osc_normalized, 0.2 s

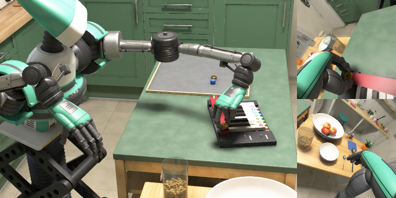R 402 -332 218, 1 0 -100, 100 1 1, 96, tips 15 -12 123, 21 106 124, 4 106 125, -13 107 122, -28 104 102. L 625 167 67, 1 0 -100, 39 92 0, 17, tips 15 -31 124, 24 -62 125, 7 -64 125, -10 -43 56, -22 -42 51. Base. Camera 1086 -1215 915, -42 78 -46, 89 45 -4

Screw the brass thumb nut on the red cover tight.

[0.000, 0.000, 0.000, 0.000, 0.000, 0.000, -1.00, 0.000, 0.000, 0.000, 0.000, 0.000, 0.000, 0.000, 0.000, 0.000, 0.000, 0.000, 0.000, 0.000, 0.000, 0.000, -0.003, -0.001, -0.001, 0.005, 0.005, 0.047, 0.65, 0.004, 0.072, 0.019, 0.009, -0.041, 0.010, -0.002, -0.042, 0.016, 0.000, 0.000, 0.000, 0.000, 0.000, 0.000, 0.000, 0.000, 0.000]
